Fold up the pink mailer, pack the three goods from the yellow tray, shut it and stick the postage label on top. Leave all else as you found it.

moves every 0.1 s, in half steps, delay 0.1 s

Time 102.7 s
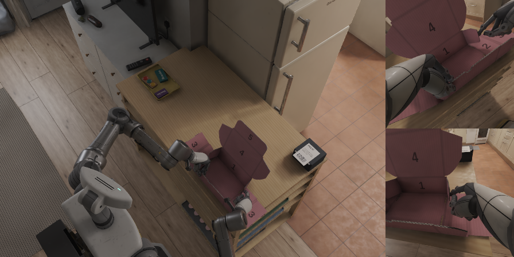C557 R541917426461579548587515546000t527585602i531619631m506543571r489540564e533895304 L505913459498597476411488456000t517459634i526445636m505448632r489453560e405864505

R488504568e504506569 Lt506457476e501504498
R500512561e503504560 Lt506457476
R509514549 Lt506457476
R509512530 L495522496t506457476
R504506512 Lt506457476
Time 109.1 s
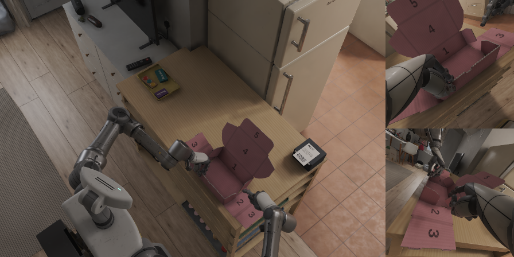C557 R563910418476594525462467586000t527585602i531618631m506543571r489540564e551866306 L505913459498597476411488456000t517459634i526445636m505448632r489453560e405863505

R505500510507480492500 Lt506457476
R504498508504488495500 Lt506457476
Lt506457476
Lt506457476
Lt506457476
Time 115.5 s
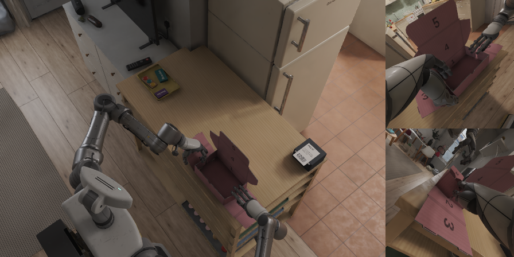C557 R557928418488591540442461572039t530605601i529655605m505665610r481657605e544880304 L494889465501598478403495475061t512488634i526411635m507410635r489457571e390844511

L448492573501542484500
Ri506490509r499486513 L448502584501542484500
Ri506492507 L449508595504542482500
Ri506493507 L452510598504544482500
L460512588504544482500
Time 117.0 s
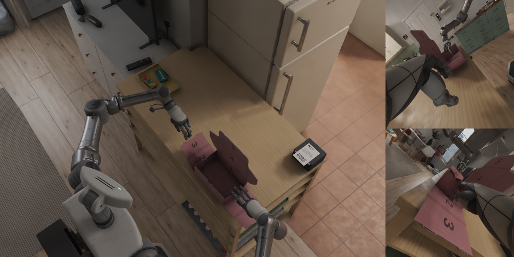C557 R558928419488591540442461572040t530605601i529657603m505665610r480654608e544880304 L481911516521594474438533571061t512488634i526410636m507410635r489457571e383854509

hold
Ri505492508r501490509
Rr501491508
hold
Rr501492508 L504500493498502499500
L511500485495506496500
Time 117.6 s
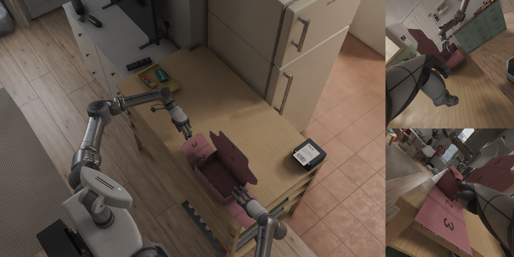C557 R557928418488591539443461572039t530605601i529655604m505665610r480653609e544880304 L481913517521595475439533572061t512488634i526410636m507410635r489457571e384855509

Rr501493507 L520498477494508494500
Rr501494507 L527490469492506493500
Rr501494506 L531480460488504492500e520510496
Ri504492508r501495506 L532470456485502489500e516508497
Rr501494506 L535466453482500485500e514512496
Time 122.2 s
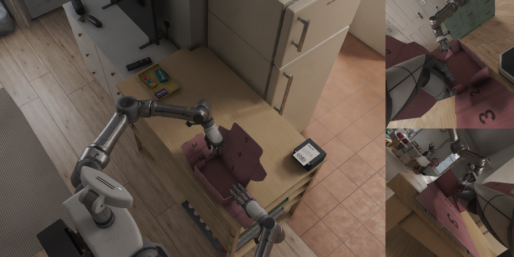C557 R556931425484579559441444558039t530605601i529654605m505665610r481657604e538890309 L517903486496600497440500580018t516467634i526432636m507432635r489457572e420845506

hold
Ri506493508r500498502
Ri506493507 L498500499
Ri506494506 L497510501
R498510499501500490500 L495520502
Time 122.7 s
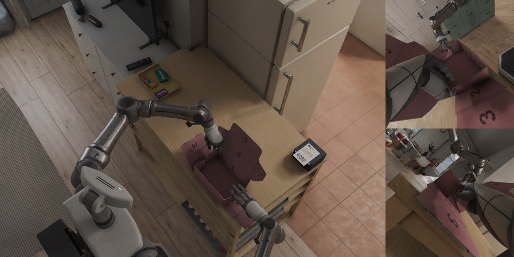C557 R556931425483578560441444557039t530605601i529656604m505665610r481655606e538890309 L518903486496600497440500580018t516467634i526432636m507432635r489457572e420844506

R498508499502500488500i505492508r500499501 L496526501
R498508499501500490500 L496526501
L496524501
R496508499501498492500i506492508 L498522499
L499516497
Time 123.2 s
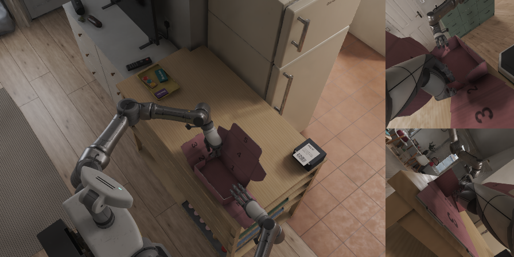C557 R557931425486578561440444557039t530605601i529655605m505665610r481655607e538890309 L517910486495600497440500580018t516467634i526432636m507432635r489457572e420848505

Rr500502499
Rr500502498 L498500499
hold
Rr500501498
Ri506493507r500500499
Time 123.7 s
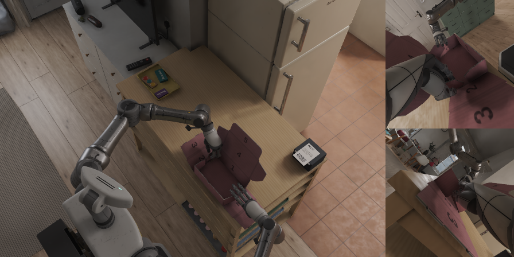C557 R557931425486577562439444557039t530605601i529654605m505665610r481656605e538890309 L517912486496600497440500580018t516467634i526432636m507432635r489457572e420850505

Rr500500501
Rr500499501 L496498499
hold
Rr500499501
Rr499498501
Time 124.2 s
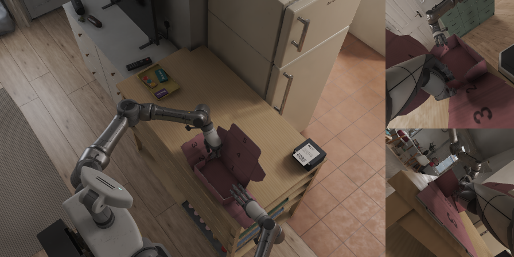C557 R557931425486577562439444556038t530605601i529653606m505665610r482657605e538890309 L517911486496600497440500580018t516467634i526432636m507432635r489457572e420849505

Rr499500499
Ri507495506r499499500 Lt501497500i500504500m500503500
Lt501494500i500506500m500505500
Ri507495505r498501498 Li500506500m500505500
Ri506492508r498501497 Lt501495500i500507500m500505500
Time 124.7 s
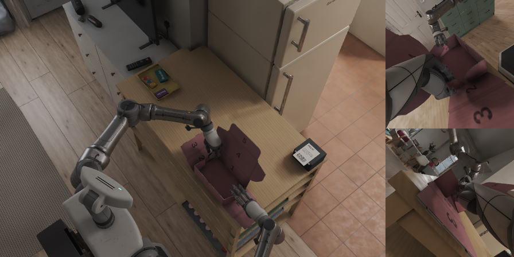C557 R557930425486577563439444556040t530605601i529656604m505665610r482656607e538891308 L517911486496600497440500580011t516463634i526437636m507436636r489457572e420850505

Rr498501497 Lt501496500i500506500m500506500
Ri507495505r499501497 Lt501496500i500507500m500506500
Ri507495505r499502496 Lt501496500m500506499
Rr499503494 Lt500497499i499503499m500502499r500500499
Rr498503493 Lt501493497i499503498m499503497r500500498
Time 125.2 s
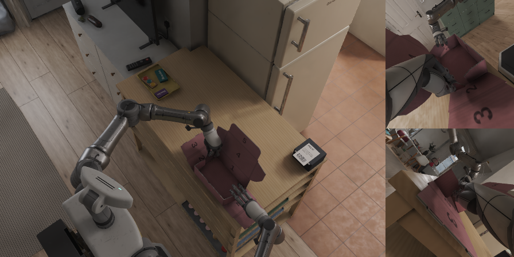C557 R557931425486577562439444556039t530605601i529655605m505665610r481657605e538891308 L517911486496600497440500580001t517460635i526444636m507441636r489457572e420849505

Lt501488495i498504497m499505496r500500497
Rr499503493 Lt501488496r500500497
Rr501499502 Lt501489496i499505498r500500497
Ri507493507r501499503 Lt500490497m500506498r500500497
Lt500490497r500500497
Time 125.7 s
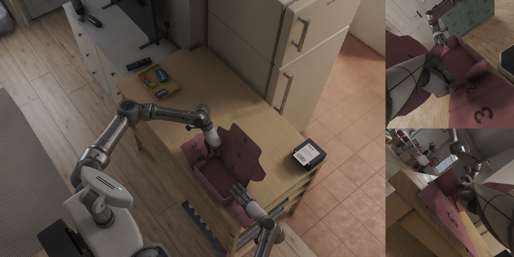C557 R557931425486577562439444557040t530605601i529656603m505665610r480660600e538891309 L517912486496600497440500580000t517458634i526444635m507441635r489456568e420849505

Ri507492507r501497504 L498498499501500498500t500490497r500500497
R496508499 L497500497504500495500t500490497r500499497
Ri507493507 L494502492507500492500t500490496m499506497r500499497
L492506487511500487500t500490496r500499497
L491506484511500485500t500490496e472500507
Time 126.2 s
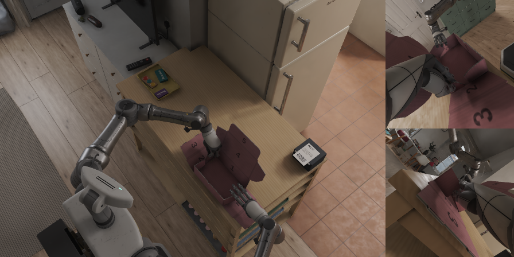C557 R557931425486578562439444557039t530605601i529655604m505665610r481656605e538890309 L516912485500600501440500580000t517458634i526444635m507441635r489456563e418850506

Ri505494507 L491506484511500485500t500490497r500499498
Ri504493507 L492506487509500486500t500490497
R496506499497500497500i503495505r500499502 L493508489508500488500t500490497r500498499
R494508498493500502500i502495505r500500501 L494506492508502488500t500489497m500504498
R491508495489498507500i502496504 L495508490508502488500t500489496
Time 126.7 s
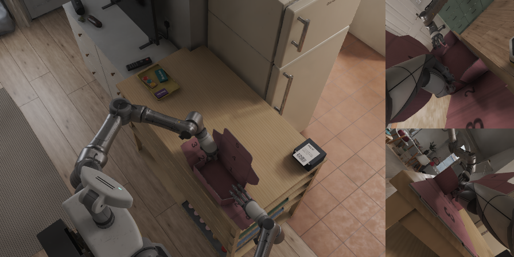C557 R556932425486578560440445557038t530605601i532652608m505665610r481657604e538890309 L515914482513599510440500580000t517458634i526444635m506443635r489454560e410850508

R490510492488498511500i501497503 L494506492508500490500t500489496
R491512495488500511500i501498502r499499501 Lt500489496
R491512495489500509500i500499501 L499500497501500498500t500490497i498506498
R493512496491500508500 Lt500490497
R492514497492500504500i499500501r498495506 Lt500490497
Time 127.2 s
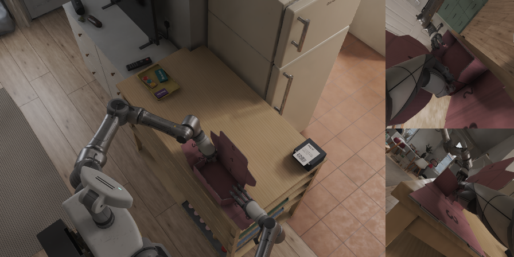C557 R555933423477581554446443562038t530604601i531651608m505665610r482661600e539889310 L515915481519597514440500580000t517458634i526444636m507443635r489453560e407852508

R494514500493500502500i499500500 Lt500489497
R494514500i499501500 Lt500489497m500503499
Rr498493508 Lt500489497
Ri499500500r498491511 Lt499490496
Rt500501499i500498502r498490511 Lt499490496
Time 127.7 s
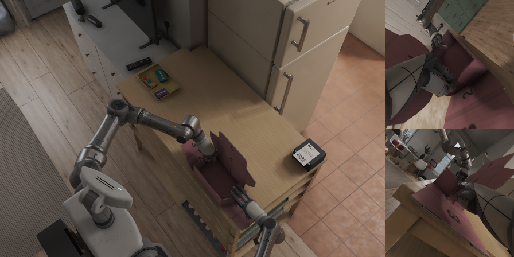C557 R554933423475581553447442562040t530604601i529656603m505665610r482660600e539890310 L515915481519597514440500580000t517458634i526443636m507443635r489453560e407852508

Rr497490511 Lt499490496
R496510499r497492509 Lt499490496
R494502498492504497500i502498502 Lt499490496
R492490497494506500500i503498501r498494508 Lt499490496
R489478494t501503497i503500499r498493508e510482482 Lt499489497
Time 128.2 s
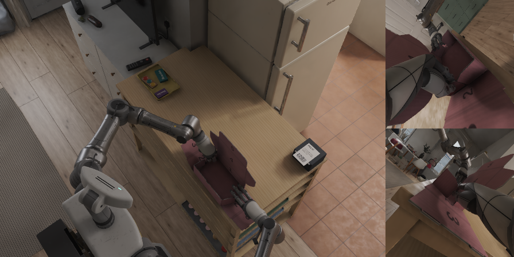C557 R554932423475581553448443564040t530603603i528653607m505665610r480656605e539889309 L515915481519597514440500580000t517458634i526444636m507443635r489453560e407852508

R486470491496502499500i502501498 Lt499489497
R482470490496500499500i501502496 Lt499489497
R481478487t500500499i500503495r501504496 Lt499489496
R481488487497500501500t500499501i499504495r502506494 Lt499489496
R480492489r502506494 L498500499t499489496
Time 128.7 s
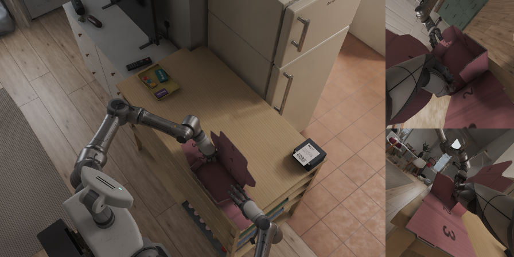C557 R550926420476582551449444566036t531606599i530651609m505665610r479652610e540885303 L515915481519597514440500580000t517458634i526444636m507443635r489453560e407852508

Lt499490496
Rt500499501 Lt499490496
Rt500499501 Lt499490496
Lt499490497
Lt499489497
Lt499489497
Lt499489496
R498498499 Lt499489496
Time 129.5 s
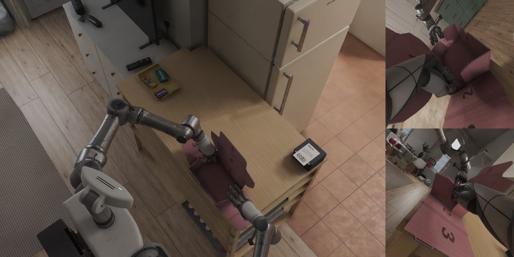C557 R548925420475583551450444566038t530604601i529652609m505665610r481657606e540885301 L515915481519597514440500580000t517458634i526444636m507443635r489453560e407852508

Lt498489496
Lt498490496
Lt498490496
R499498497 Lt498490496
R492494491499502502500 Lt498489497
R486490485499506504500 Lt498489497i499505498
R481492481499506504500 Lt498489497
R477494482 Lt498489496
R475498485497502501500 Lt498489496
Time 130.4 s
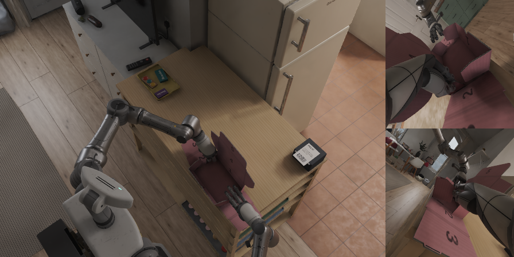C557 R545924416475583551453444568038t530604601i529652609m505665610r481657606e539884297 L515915481519597514440500580000t517458634i526444636m507442635r489453560e407852508

R477500488497500503500 Lt498490496
R485506495 Lt498490496
R493510502 Lt498490496
R499512508 Lt498489496
R502510511 Lt498489496
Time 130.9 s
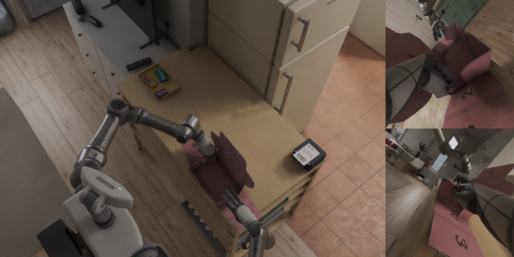C557 R542926415474583550454444569038t530604601i528653608m505665610r481657606e538884294 L515915481519597514440500580000t517458634i526444636m507443635r489453560e407852508

R506510515499500502500i501502497 Lt498489496
R507510515497500501500i502502497 Lt498489496
R507512515i502502497 Lt498489496
R507512515498500499500i502502496e506500525 Lt498490497
R507514511497500501500i502502496 Lt498490497
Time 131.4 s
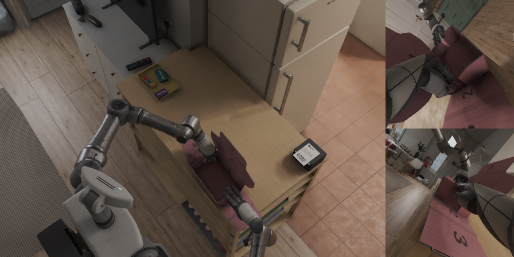C557 R544928419472582549456444570039t530604601i528655605m505665610r481657606e538887299 L515915481519597514440500580000t517458634i526444636m507443635r489453560e407852508

R506514508i502502496 Lt498490496
R502518505i502501496 Lt498489496
R499522502498500499500 Lt498489496
R498518499i503501496 Lt498489496
R498514499i502500498 Lt498490496
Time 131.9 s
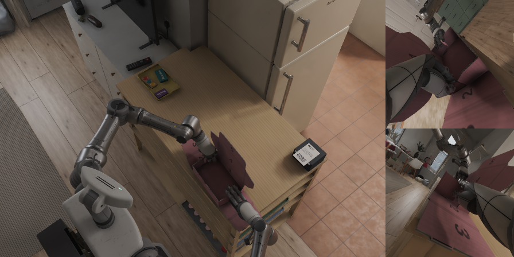C557 R545932421471582549456443570040t530604601i529657601m505665610r482659602e538888303 L515915481519597514440500580000t517458634i526444635m507442635r489453560e407852508

Rr498496504 Lt498490497
Ri500498502r498495505 Lt498489497
Ri500498503r498495506 Lt498489497
Ri500498504r498497504 Lt498489496
Ri500498505r498496506 Lt498489496
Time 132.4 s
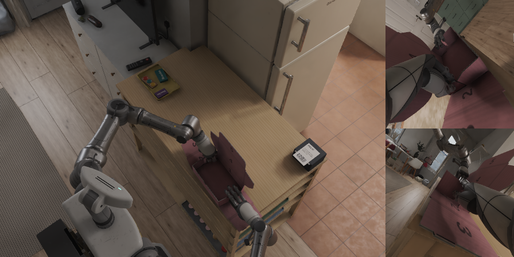C557 R545933421472582549456443570041t530604601i530658599m505665610r482659602e538889303 L515915481519597514440500580000t517458634i526444636m507442635r489453560e407852508

Ri500497505r497496505 Lt497489496
R501506503499500496500i501496506r497494507 Lt497490496
R505504504504500489500i501495506r497493508 Lt497490496
R506504506505500487500i502495506 Lt497489496
R506504506504500489500i502495506 Lt497489496
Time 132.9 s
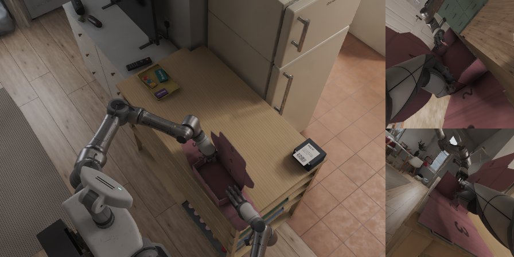C557 R547932421476582552454443568040t530604601i528657602m505665610r480656606e537889302 L515915481519597514440500580000t517458634i526444635m507443635r489453560e407852508

R506508506503500491500i503498503 Lt497489496
R508510507501500490500 Lt497489496
R507512504i503497504r498498502 Lt497489496
R503514503497500497500i503496505r498498502 Lt497489496
R499518502i503495506r498498502 Lt497489496
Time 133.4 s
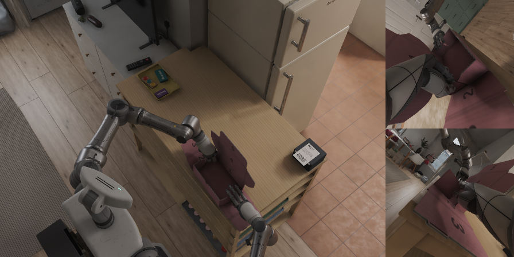C557 R549932423481581556450443565040t530604601i528657602m505665610r481656606e537890303 L515915481519597514440500580000t517458634i526444635m507443635r489453560e407852508

R497522501493500502500 Lt497489496
Ri504494507 Lt497489496
Lt497489496
Ri504493508 Lt497489496
Ri505492509r497495505 Lt497489496
Rr497495506 Lt497491497i499504498m500502498
Ri505492509 Lt499496499i499502499m500501499
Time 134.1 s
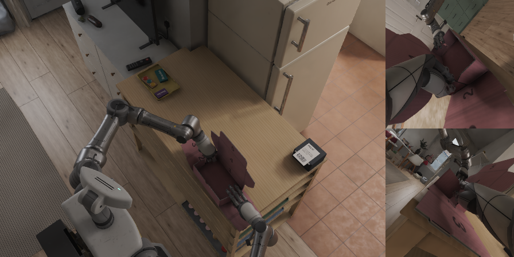C557 R549933423480580556451442565041t530604601i528657602m505665610r482657604e536891304 L515915481519597514440500580000t517458634i526444635m507443635r489453560e407852508

Ri505492510 Lt500501500i500499500m500499500
Ri505491510r496494506
Ri505490511r496494507 Lt500501500i500499500m500499500
Ri505491511 Li500499500m500499500
Ri505490510r497495506 Lt500502500i500497500m500497500
R498522499r497494507 Lt499507500i500493500m500493500r500501502
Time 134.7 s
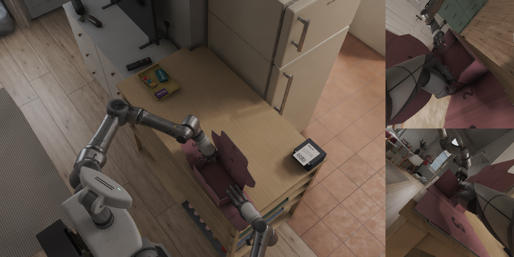C557 R549933423480580557451442565040t530604601i529656603m505665610r481657604e536891304 L515915481519597514440500580002t517460634i526442635m507441635r489453560e407852508

Ri505491510 Lt498510500i500488500m500490500r500502506
Ri505491510 Lt498512500i500487500m500488500r500503507
R497522501 Lt498512500i500487500m500488500r500502507
Ri505491510 Lt498512500i500488500m500488500r500501505
Ri505491509r498494507 Lt498512500i500488500m500489501r500500504
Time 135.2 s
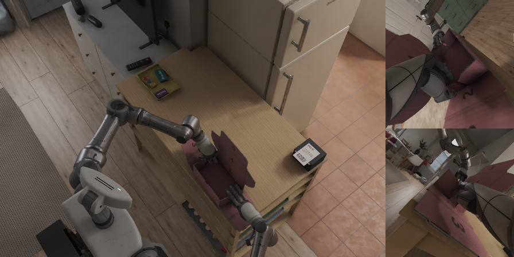C557 R549932423480580557451441565040t530604601i529656603m505665610r480657604e536891304 L515915481519597514440500580029t515473634i526428635m507428635r489456567e407852508

Lt498511500i499489500m500489501
Rr498494506 Lt498510500i499490500m500490500r500500501
Ri504490509r498494506 Lt499505500
Rr498494507 Li500497500
Rr498494507 Lt500499500
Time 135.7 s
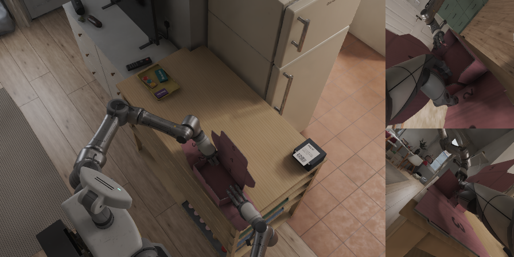C557 R549933423480580557451442565039t530604601i529655604m505665610r481656605e536891304 L515915481519597514440500580061t512489634i525411635m507411635r489456571e407852508

Rt500501500i504489510
Rr498492508 L500496500
Rr498492508 L500492500
Rt500501499i505492509 L500482500
Rt500500501r498493507 L498470499
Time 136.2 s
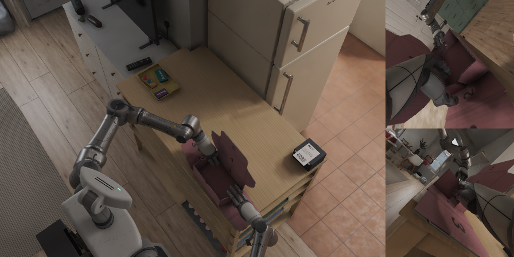C557 R549933423480580557451442565037t530605601i529652607m505665610r481655606e536891304 L515914481519597514440500580061t512488634i525411635m507410635r489456571e407852508

Rt500501500 L494458500496500501500
Rt500499500i505492509 L491448501492502499500
Rt500499501i505492509 L481450513488504504500
Rt500501499 L471458528483506513500
Rt500501500i505492508r498495505 L457464551477508518500
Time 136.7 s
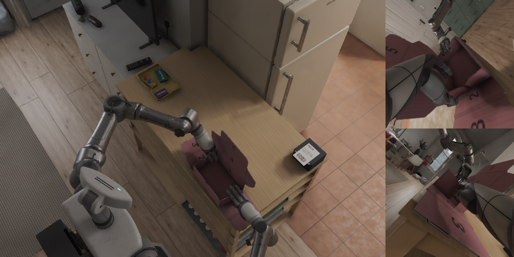C557 R549932423480580557451441565041t530603602i529656603m505665610r481653608e536891304 L512902482518598509441503581061t512488634i525411635m507410635r489456571e404846510

Rt500499502i505491509r498496505 L444470572475510519500e488480504
Rt500499500r498496504 L438482578478508514500e480490504
Ri504491510r497497504 L438494578482504502500e467502504
Rt500501499r497497504 L440504577485498495500e457510502
L442510577484496492500e464516500
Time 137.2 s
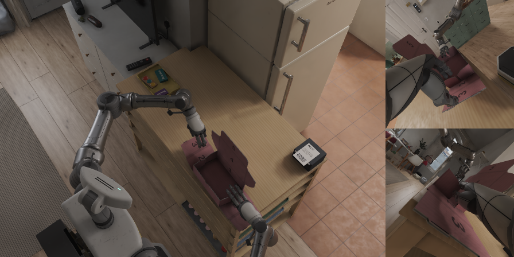C557 R549933423480580557451442565040t530604602i529655604m505665610r481655606e536891304 L497896498508599489446514583061t512488634i525411635m507410635r489456571e398842511

Ri504492509 L452518568486496491500e471518499
Rr498496505 L462526557488496492500
Ri505491509r498495506 L471536543489496494500
Rr498494507 L479546531491496495500
L485550518494498498500
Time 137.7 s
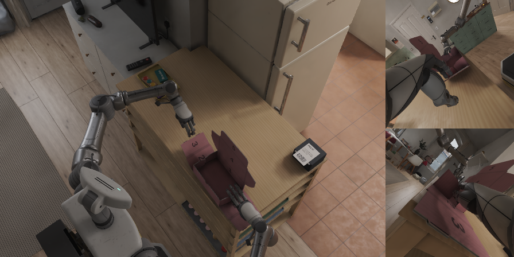C557 R549932423480580557451441565040t530605601i529656604m505665610r481660602e536891304 L485901515517596477444529578061t512488634i525411635m507410635r489456571e390848511

Ri505491509r498493508 L492550512496500499500
Ri505491508r497493507 L496536507
Rr497493507 L499520502
L500508500
Ri505493507
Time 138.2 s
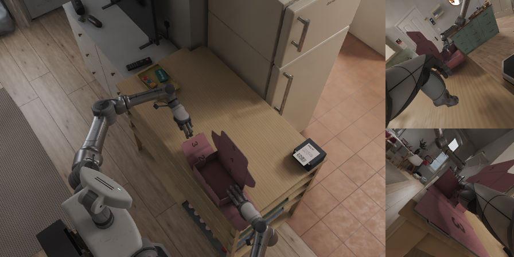C557 R549933423480580557451442565038t531605601i529653606m505665610r481656605e536891304 L483912518519595474444533577061t512488634i525411635m507410635r489456571e391855509

Rt500499501r498494506 L501500498500500500500
hold
Rr498495506
hold
Ri505493508
Rt500499501
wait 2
